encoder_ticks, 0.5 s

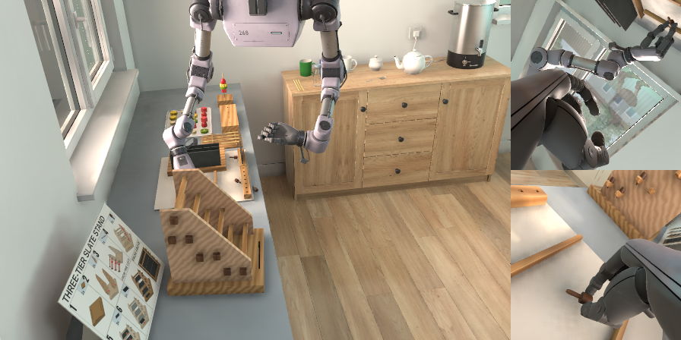R joints -30 16 95 53 -39 -58, 231 -287 38, 0 5 -100, 80 60 3, 4, tips 16 30 125, 21 54 126, 5 45 63, -12 43 56, -28 40 51. L joints -34 3 104 109 -83 146, 211 17 270, 73 -62 30, 64 77 2, 11, tips 15 -28 108, 22 -65 110, 5 -43 74, -11 -40 66, -27 -38 59. Torso joints 678. Base. Camera 1806 447 1083, -83 -24 -50, -25 97 -6
1710,2234,3132,2649,1600,1383,4,16,30,125,21,54,126,5,45,63,-12,43,56,-28,40,51,1663,2079,3233,3286,1101,3712,11,15,-28,108,22,-65,110,5,-43,74,-11,-40,66,-27,-38,59,678,0,0,2048

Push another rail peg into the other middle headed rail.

1733,2223,3081,2671,1612,1341,0,16,42,121,20,45,122,5,45,63,-12,43,56,-27,40,51,1663,2081,3234,3287,1101,3712,11,15,-28,109,22,-65,110,5,-43,74,-11,-40,66,-27,-38,59,678,0,0,2048
